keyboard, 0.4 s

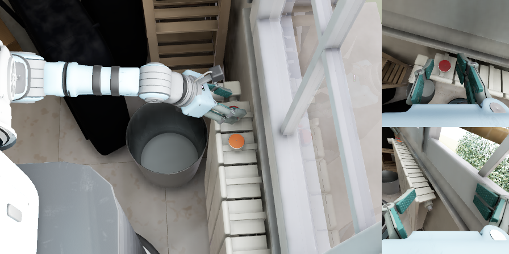R 139 938 -288, 56 29 77, 82 -34 -47, 120. L 90 1002 463, 67 73 15, 31 -9 -95, 52. Camera 1844, 0 93 38, 100 0 0

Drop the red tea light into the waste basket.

L> d8 f29
